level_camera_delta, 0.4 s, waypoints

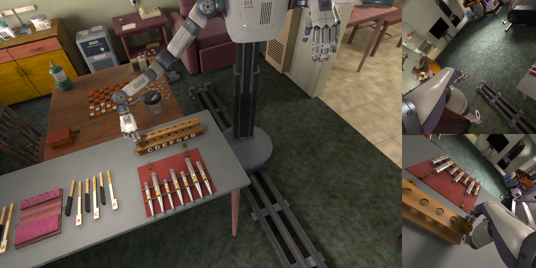R -428 906 829, -1 100 1, 33 1 -94, 32, tips 15 23 124, 24 71 125, 6 70 125, -10 40 66, -21 39 59. L 308 399 696, 0 100 0, -1 0 100, 96, tips 15 12 123, 21 -106 124, 4 -106 125, -13 -107 122, -28 -104 102. Base. Camera 1816, -7 74 67, 100 10 0

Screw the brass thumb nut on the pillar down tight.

R500498500500507499473t501523494i499489498m500489497r500500496l500500497 L500501499 B500500500
